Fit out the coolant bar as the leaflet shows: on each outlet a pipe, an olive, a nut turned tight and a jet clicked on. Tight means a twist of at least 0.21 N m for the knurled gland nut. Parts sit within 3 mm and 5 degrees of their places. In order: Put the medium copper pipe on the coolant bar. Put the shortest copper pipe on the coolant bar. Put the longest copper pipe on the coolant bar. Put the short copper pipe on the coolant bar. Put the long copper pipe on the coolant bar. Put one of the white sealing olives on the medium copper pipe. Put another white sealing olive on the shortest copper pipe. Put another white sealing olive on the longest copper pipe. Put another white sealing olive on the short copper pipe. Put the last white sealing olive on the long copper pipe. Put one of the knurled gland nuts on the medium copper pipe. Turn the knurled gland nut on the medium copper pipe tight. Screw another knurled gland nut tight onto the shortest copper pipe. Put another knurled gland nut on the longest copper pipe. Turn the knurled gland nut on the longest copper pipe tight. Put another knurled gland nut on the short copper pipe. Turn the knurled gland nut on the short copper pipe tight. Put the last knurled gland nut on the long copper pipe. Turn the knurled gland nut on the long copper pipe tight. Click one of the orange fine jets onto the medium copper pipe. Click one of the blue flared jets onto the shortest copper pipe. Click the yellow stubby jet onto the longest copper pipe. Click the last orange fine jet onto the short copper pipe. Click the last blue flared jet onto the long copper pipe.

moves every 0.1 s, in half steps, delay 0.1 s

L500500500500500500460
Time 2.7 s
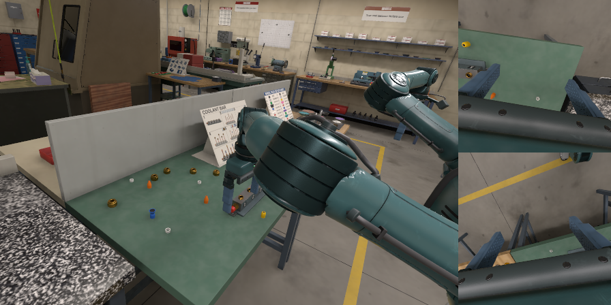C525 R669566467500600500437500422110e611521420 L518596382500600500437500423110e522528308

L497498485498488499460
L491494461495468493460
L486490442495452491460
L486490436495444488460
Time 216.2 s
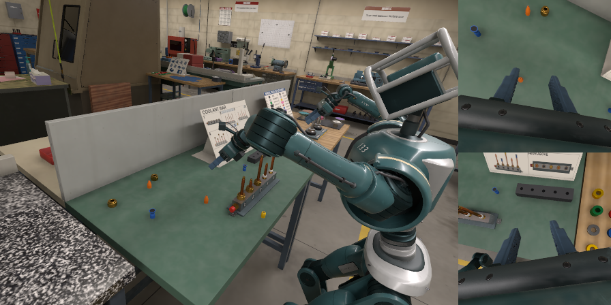C525 R608583548440579514523500597050e708569523 L495608453443579522536500593050e525542368

L416570526499476499500e493546568
L420572527500478497500e495556569
L423576527500478497500
L426574527500480497500
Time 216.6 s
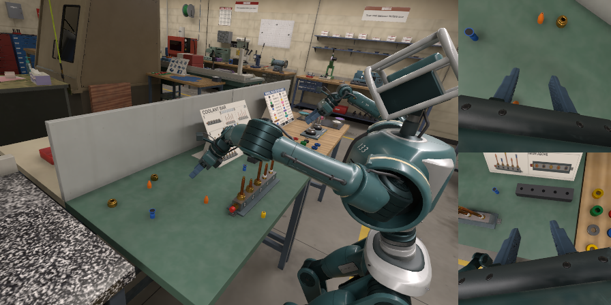C525 R608583548440579514523500597050e708569523 L476623457442581511518500598050e523552382

L437562524500484497500
L453546520501490499500
L476526512501494501500
L493510507
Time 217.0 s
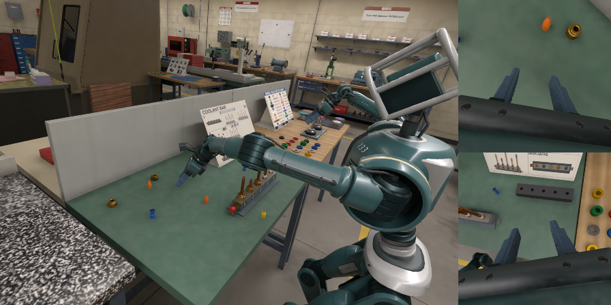C525 R608583548440579514523500597050e708569523 L463636462443582503506500600050e524565395

hold
hold
L500502500
hold
hold
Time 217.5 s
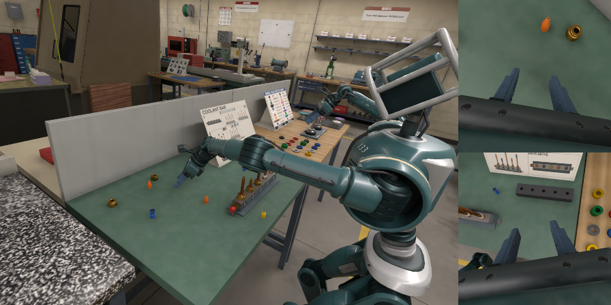C525 R608583548440579514523500597050e708569523 L462637462443582503505500600050e525567397

L499500501
hold
L500500500
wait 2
B505500500
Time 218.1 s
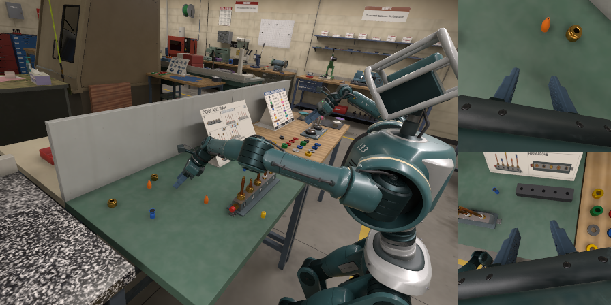C525 R608583548440579514523500597050e708569523 L462637462443582503505500600050e525567397

B516500500
B532500500
B545499500
B552499500
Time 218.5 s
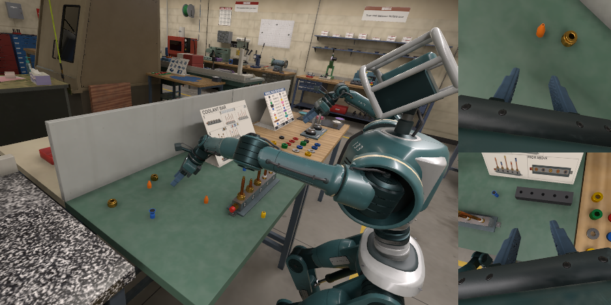C525 R603582551440579514523500597050e703569526 L457637466442582503505500600050e519567400

B551499500
B544500500
B530500500
hold
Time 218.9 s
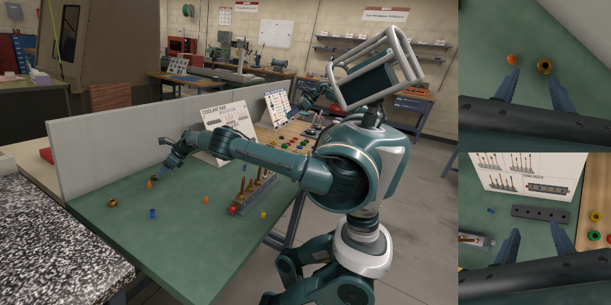C525 R585583564440579514523500597050e685569538 L439637478443582503505500600050e502567412

hold
hold
hold
hold
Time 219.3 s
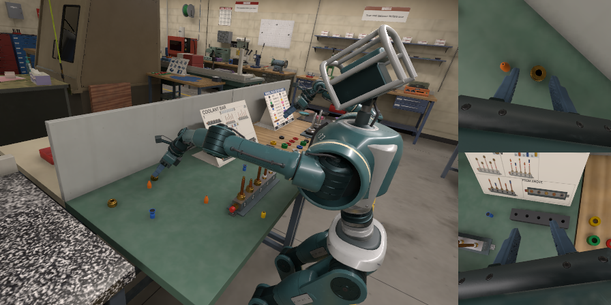C525 R583583565440579514523500597050e683569540 L437637479442582503505500600050e500567414

hold
hold
hold
hold
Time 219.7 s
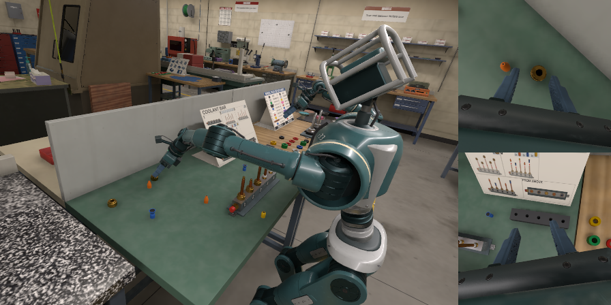C525 R583583565440579514523500597050e683569540 L437637479443582503505500600050e500567413

L491518508
L481536515
L480544514500502500500
L483538508500502500500
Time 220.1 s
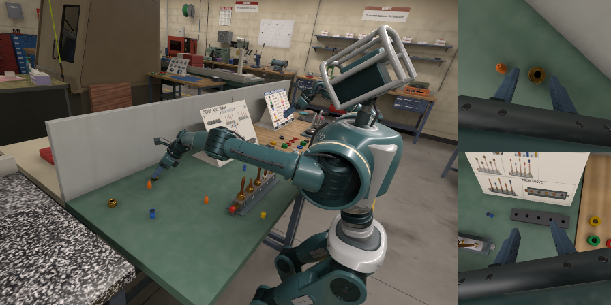C525 R583583565440579514523500597050e683569540 L435641481443582503505500600050e501571417

L490522504
hold
hold
hold
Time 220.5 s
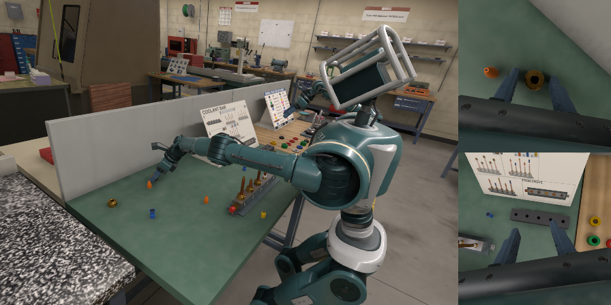C525 R583583565440579514523500597050e683569540 L432646482443582504506500600050e503577420

L499500499
hold
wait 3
L500500500500500500460
L500498500500500500460
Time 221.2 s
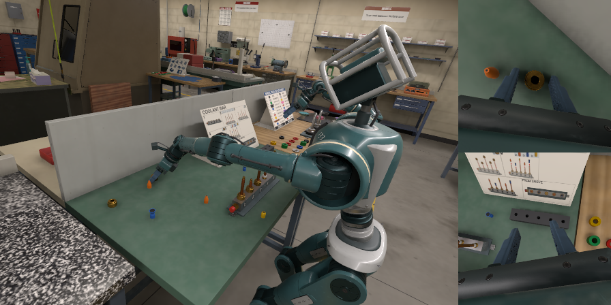C525 R583583565440579514523500597050e683569540 L432646482443582504506500600049e503577420

L500498500500500500460
L500500500500500500465
hold
hold
L508486500
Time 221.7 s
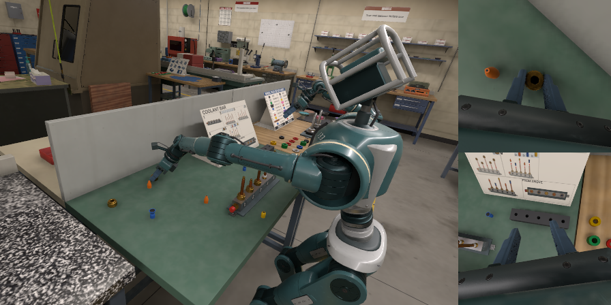C525 R583583565440579514523500597050e683569540 L432646482443582504506500600028e502576420

L523462503500502500500
L545444509500506500500
L572446514500510500500
L592454517500514500500
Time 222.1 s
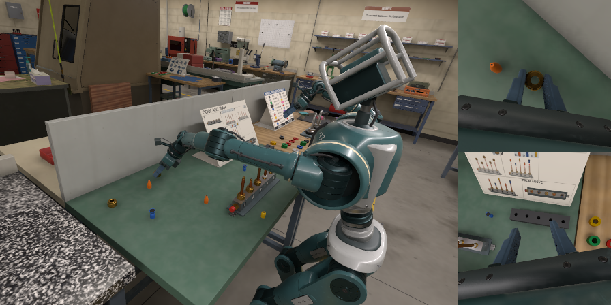C525 R583583565440579514523500597050e683569540 L437639483443582505508500600028e501570416

L602460519499516499500
L602462519499516499500
L603464520500516500500
L600464520500516500500e511454500
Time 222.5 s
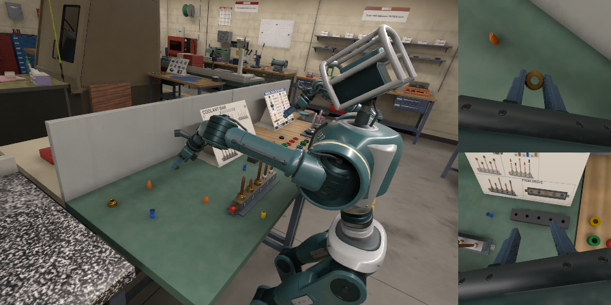C525 R583583565440579514523500597050e683569540 L457630487443582511519500598028e500558411

L599464518499514499500
L592466517499512499500
L576472515500510500500
L548482509500506500500
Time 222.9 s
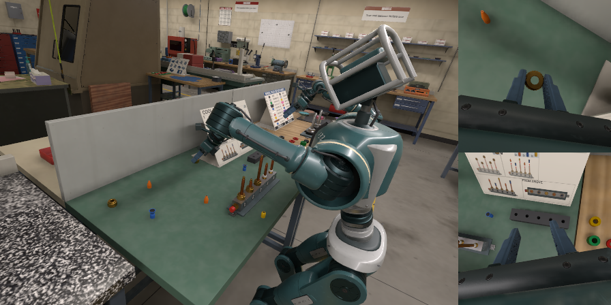C525 R583583565440579514523500597050e683569540 L478623490445582517529500596028e502549411

L521492505
hold
hold
L500500500 B499500500
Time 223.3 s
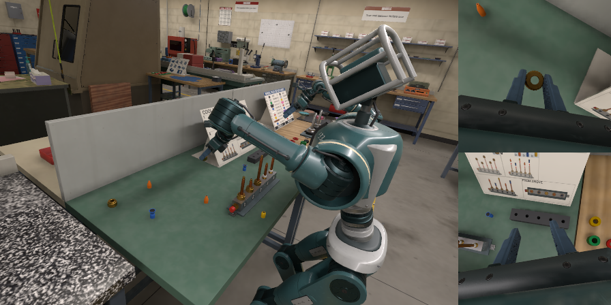C525 R583583565440579514523500597050e683569540 L484620492445582518532500595028e503547412

B490500500
B476500500
B460500500
B450501500
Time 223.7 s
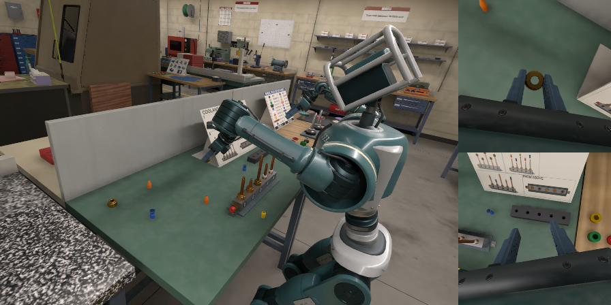C525 R588583562440579514523500597050e686569537 L489621488446582518532500595028e507547410

B446501500
B451501500
B463500500
B479500500
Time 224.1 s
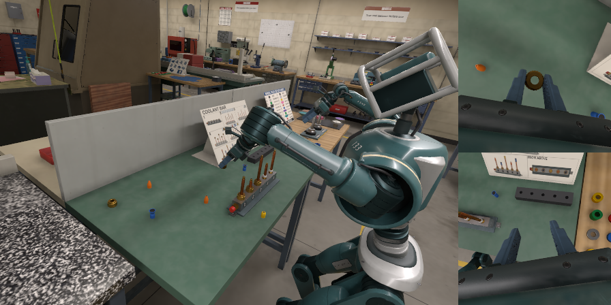C525 R606582549440579514523500597050e704569525 L507620476445582518532500595028e525547398

hold
hold
hold
hold
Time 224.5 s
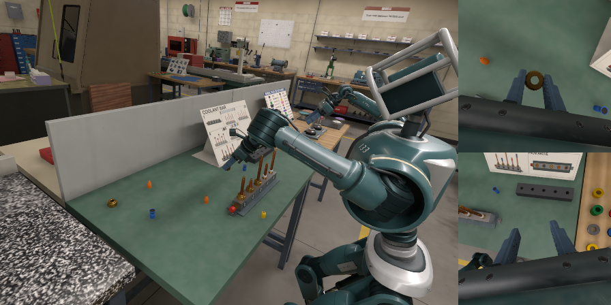C525 R608583548440579514523500597050e709569522 L509621475445582518532500595028e529547395

hold
hold
hold
L514474512
L528448523
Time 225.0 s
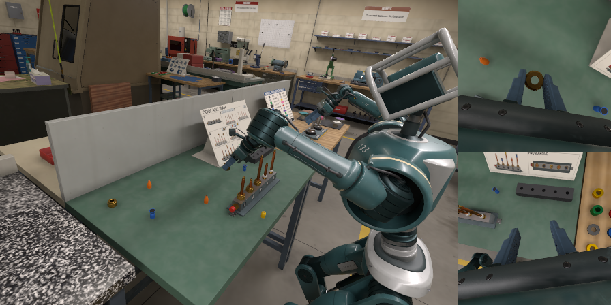C525 R609583548440579514523500597050e708569522 L509620475445582518532500595028e529547395

L546430530
L559428532
L574432531
L584442524
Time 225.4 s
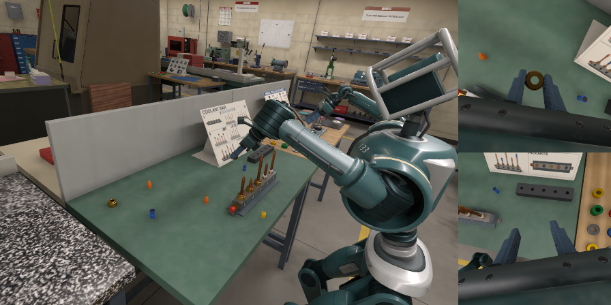C525 R609583548440579514523500597050e709569522 L518608480445582518532500595028e534541399

L595460514
L600476509e539472529
L605494502e538478530
L603510497e535486533
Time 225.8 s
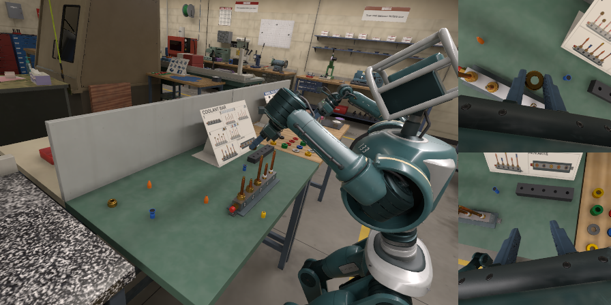C525 R609583548440579514523500597050e709569522 L538598484445582518532500595028e541535406

L593534496501502499500e531500537
L578554497e528512540
L550564499
L525558500
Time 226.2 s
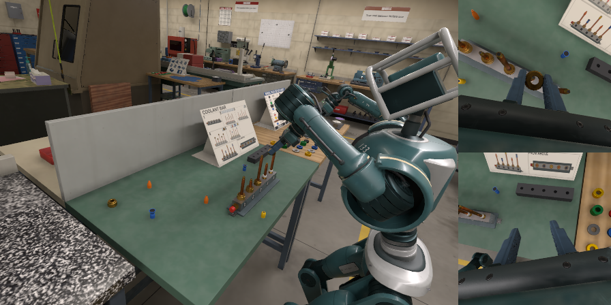C525 R609583548440579514523500597050e709569522 L557604484445582519532500595028e548534414

L508534500
L501512499
L500500500
hold
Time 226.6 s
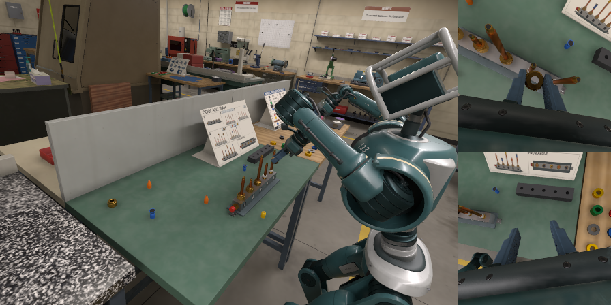C525 R609583548440579514523500597050e709569522 L561612484446582519532500595028e549538417

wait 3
L499498501
hold
hold
L500500500
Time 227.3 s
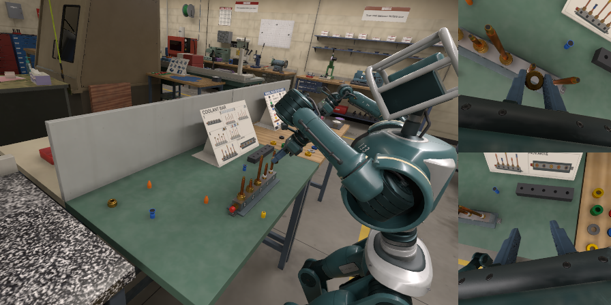C525 R609583548440579514523500597050e709569522 L561612484446582519532500595028e549538417

hold
L494502503
L482504504
L472504505
L472506505
L477506505
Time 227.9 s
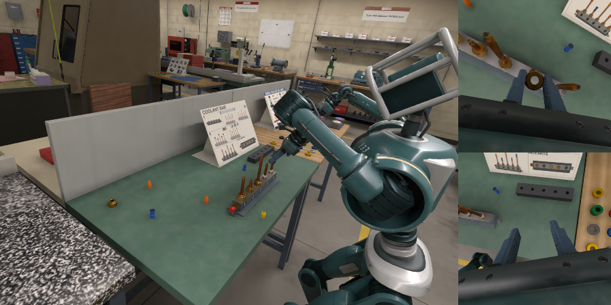C525 R609583548440579514523500597050e709569522 L557613485446582519532500595028e548539416

L484506504
L489506503
L496510501
L500514500
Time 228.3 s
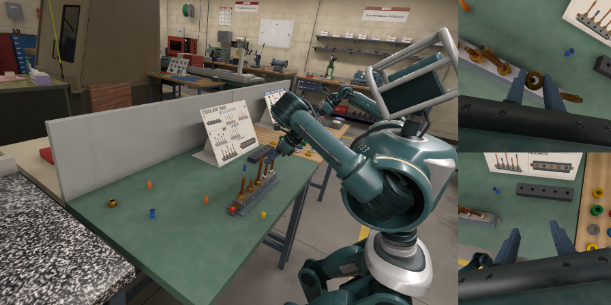C525 R609583548440579514523500597050e709569522 L553614485446582519532500595028e546540416

L501520499
L501524499
L500526500
L501526501
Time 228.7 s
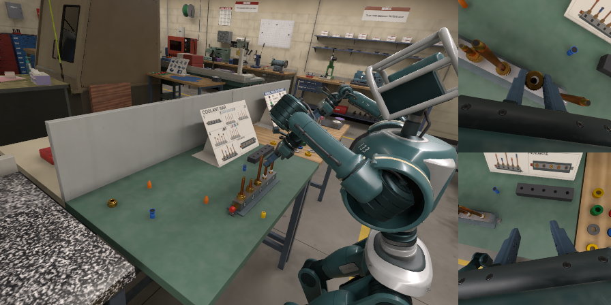C525 R609583548440579514523500597050e709569522 L553618485446582519532500595028e546542417

L500526500
L500520500
hold
hold
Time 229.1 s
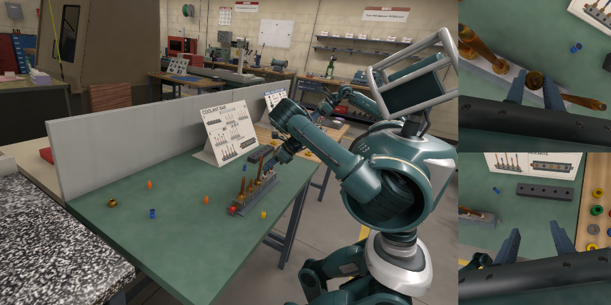C525 R609583548440579514523500597050e709569522 L553624485446582519532500595028e546545418

hold
L500522500
L500544500
L500550500
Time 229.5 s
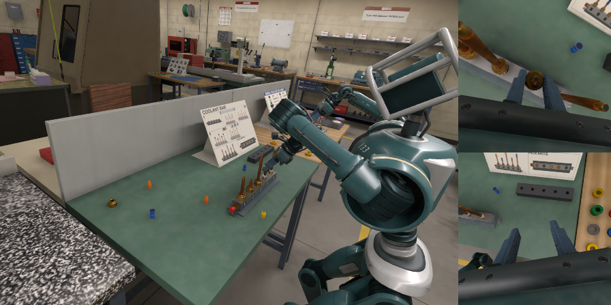C525 R609583548440579514523500597050e709569522 L553625485446582519532500595028e546546419

L500538500499502501500
L500522500499514501500
L500508503500528500500e489492486
L500508503499536499500e485488479
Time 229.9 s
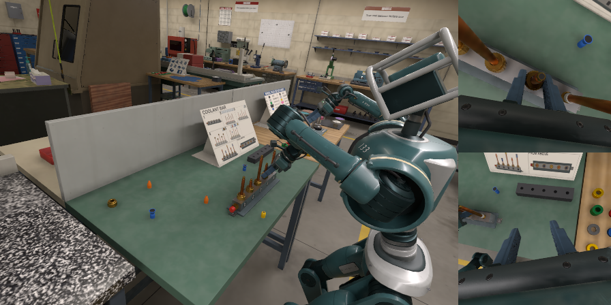C525 R609582548440579514523500597050e709569522 L553632485446581521536500593028e546550420

L501508501499534499500
L501508501499522499500
hold
hold
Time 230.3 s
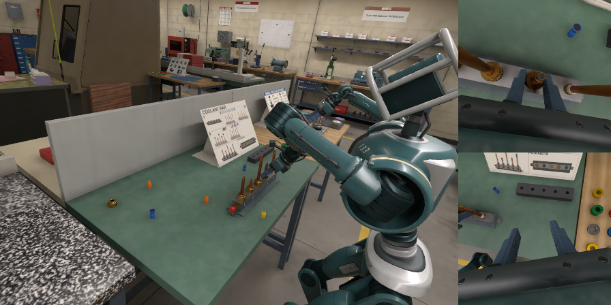C525 R609583548440579514523500597050e709569522 L554632486451582532555500584028e543547416

L500510500499500499510
L500510500499502499507
hold
L499500501500500500500
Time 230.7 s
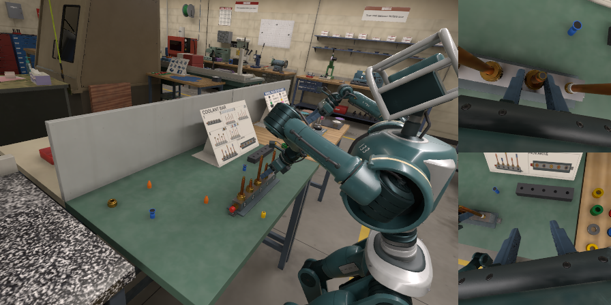C525 R609583548440579514523500597050e709569522 L554634486452582532556500583035e542548416

L499498499
L496498493504500507500
L495500483511500514500
L512500478514500517500
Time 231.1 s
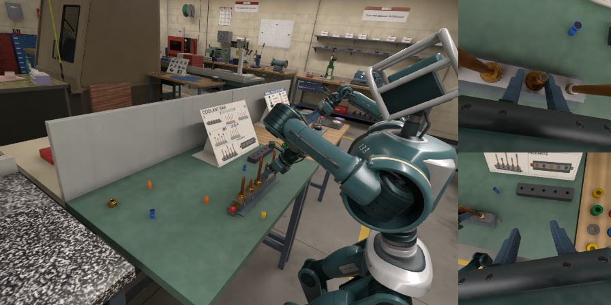C525 R609583548440579514523500597050e708569522 L553634485451581533556500583035e542548416

L524500474511498517500
L530500491505498511500
L518500519
L481500544e510506513
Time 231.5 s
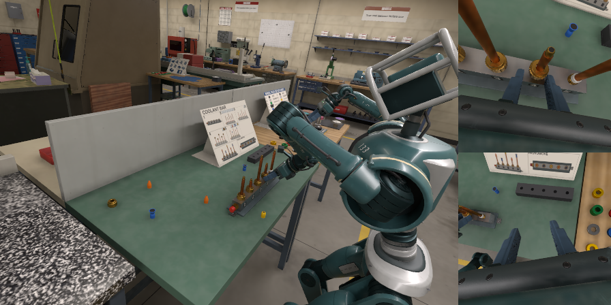C525 R609583548440579514523500597050e709569523 L557633482443572539556500583035e546547419

L444500549e494504497
L444498529
L472498491
L518498458
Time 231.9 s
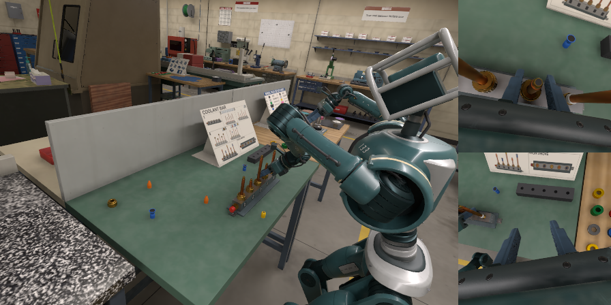C525 R608583548440579514523500597050e709569522 L550634489442572538555500583035e545549419

L556498451
L556500474
L530500510
L482500542e508508511
